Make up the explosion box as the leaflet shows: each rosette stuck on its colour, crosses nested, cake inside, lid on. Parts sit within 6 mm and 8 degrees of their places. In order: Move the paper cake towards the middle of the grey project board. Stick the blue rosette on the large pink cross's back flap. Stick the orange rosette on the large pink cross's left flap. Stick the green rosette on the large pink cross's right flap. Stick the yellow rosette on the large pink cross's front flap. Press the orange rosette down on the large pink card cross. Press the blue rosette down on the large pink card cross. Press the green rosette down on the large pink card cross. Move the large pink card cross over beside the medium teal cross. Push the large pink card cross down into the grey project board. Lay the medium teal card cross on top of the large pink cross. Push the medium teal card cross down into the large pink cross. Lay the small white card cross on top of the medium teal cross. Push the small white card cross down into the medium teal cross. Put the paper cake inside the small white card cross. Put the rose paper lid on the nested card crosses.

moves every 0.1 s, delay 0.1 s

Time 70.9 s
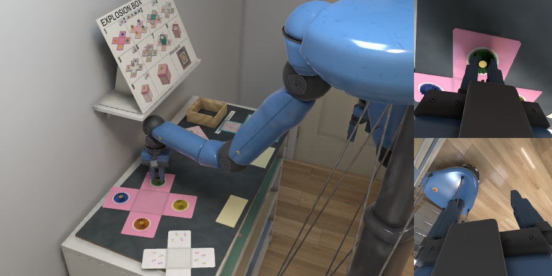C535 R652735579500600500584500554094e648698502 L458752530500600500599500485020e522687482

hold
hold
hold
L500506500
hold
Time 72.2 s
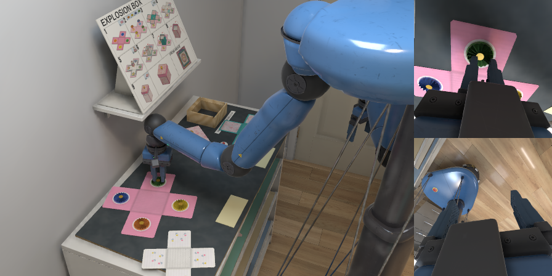C535 R652735579500600500584500554094e648698502 L461748525500600500599500485033e528691477

L527496464
L528497462500500499509
L526498465
L522498470500500500504
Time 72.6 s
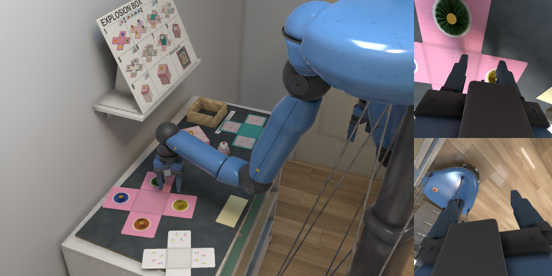C535 R652735579500600500584500554094e648698502 L473747509500600500599500485055e542697465

L517498477500500500500
L512499485
L505500493
L501500498
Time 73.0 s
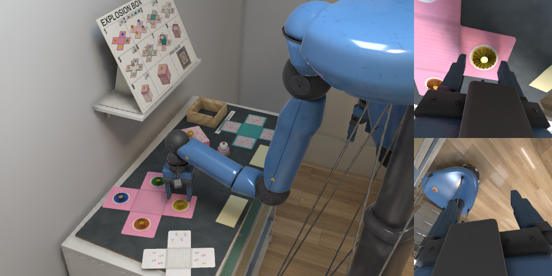C535 R652735579500600500584500554094e648698502 L480746500500600501599500485059e549698460

hold
hold
L499506500
L499513500500501500500
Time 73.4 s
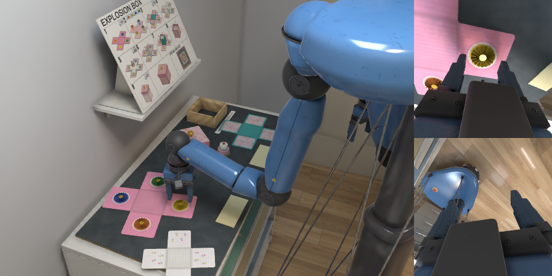C535 R652735579500600500584500554094e648698502 L480747500500600500599500485059e549698460

L500515500
L500513500
L500507500
L500502500
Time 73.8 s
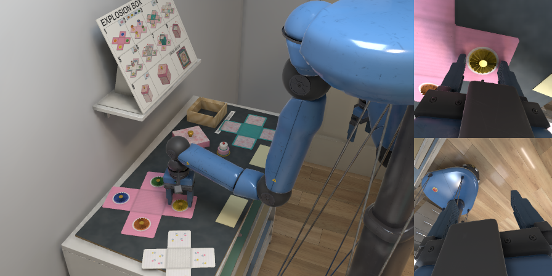C535 R652735579500600500584500554094e648698502 L480752500500600500599500484059e549698460

hold
L501500500500500500497
hold
hold
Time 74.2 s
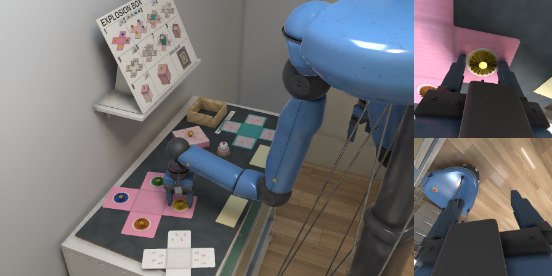C535 R652735579500600500584500554094e648698502 L480753500500600500599500484059e549698460

hold
L500500500500500500497
hold
L500499500500500500497
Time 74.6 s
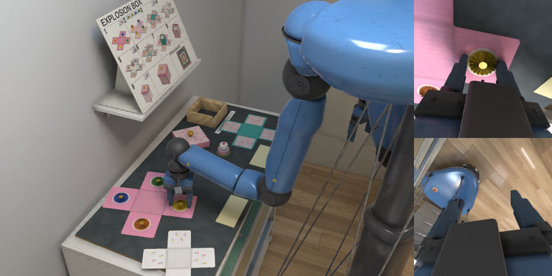C535 R652735579500600500584500554094e648698502 L480753500500600500599500484053e549698460

hold
L500500500500500500497
hold
L500500500500500500497
